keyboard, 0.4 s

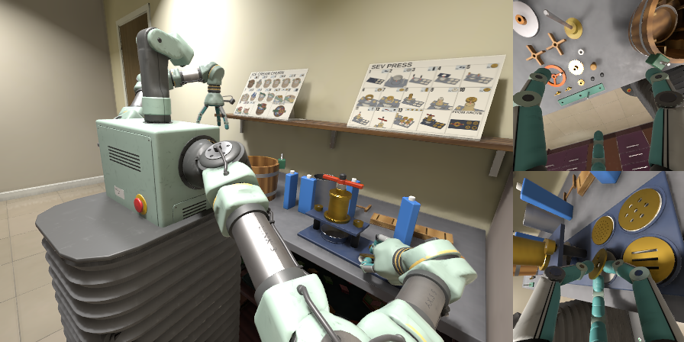R 322 376 518, 8 54 84, -5 84 -54, 16, tips 0 -17 146, 14 8 146, -14 8 146. L -200 118 1158, 0 100 0, 80 0 -60, 142, tips 0 82 147, 71 -41 147, -71 -41 147. Base. Camera 1213, 1 28 96, 100 -4 0

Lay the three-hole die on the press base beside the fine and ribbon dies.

R> r1 s3
